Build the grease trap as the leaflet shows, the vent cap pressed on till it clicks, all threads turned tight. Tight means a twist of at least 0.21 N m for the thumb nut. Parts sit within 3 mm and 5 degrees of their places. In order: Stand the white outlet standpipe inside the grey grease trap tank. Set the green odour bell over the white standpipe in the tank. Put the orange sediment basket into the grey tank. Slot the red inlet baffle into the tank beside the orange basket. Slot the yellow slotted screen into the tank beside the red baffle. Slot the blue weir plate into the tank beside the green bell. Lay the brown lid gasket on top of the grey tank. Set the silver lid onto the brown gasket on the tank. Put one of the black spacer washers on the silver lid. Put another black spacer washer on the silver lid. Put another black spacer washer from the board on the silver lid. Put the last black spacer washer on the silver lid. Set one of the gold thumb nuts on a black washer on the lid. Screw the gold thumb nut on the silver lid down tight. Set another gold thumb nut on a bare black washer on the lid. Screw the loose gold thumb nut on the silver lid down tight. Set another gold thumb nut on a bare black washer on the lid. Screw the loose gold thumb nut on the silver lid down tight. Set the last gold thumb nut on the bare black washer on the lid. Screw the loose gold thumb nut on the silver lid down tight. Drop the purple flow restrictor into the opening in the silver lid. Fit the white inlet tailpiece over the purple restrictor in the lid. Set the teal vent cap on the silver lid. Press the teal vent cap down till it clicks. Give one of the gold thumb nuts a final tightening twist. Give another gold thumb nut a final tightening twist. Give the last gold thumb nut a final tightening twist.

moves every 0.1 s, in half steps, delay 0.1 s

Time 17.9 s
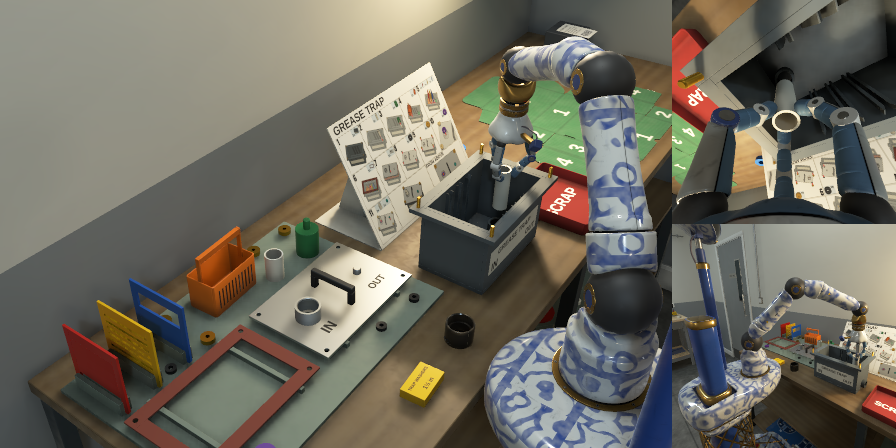C535 R591721603502600502401502514024t500483646i519511645m481511645e604630526

R499540498
R500526500
hold
hold
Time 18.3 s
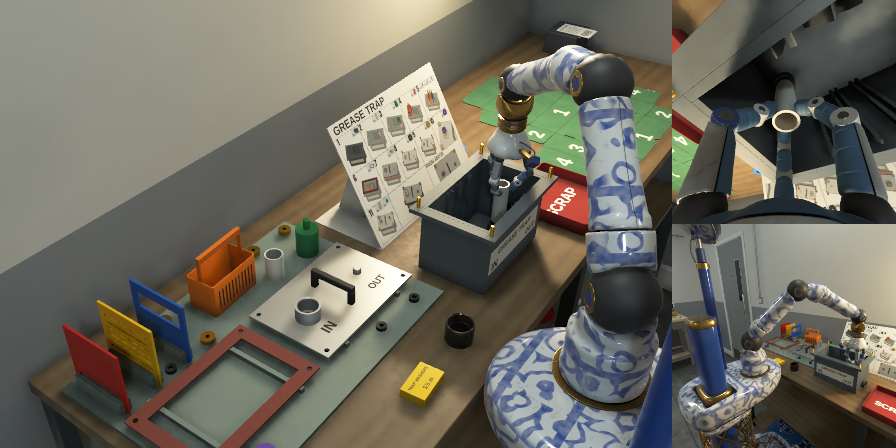C535 R591729603502600502401502514024t500483646i519511645m481511645e605632529

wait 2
R500500500
R500504500
R500508500
R500510500
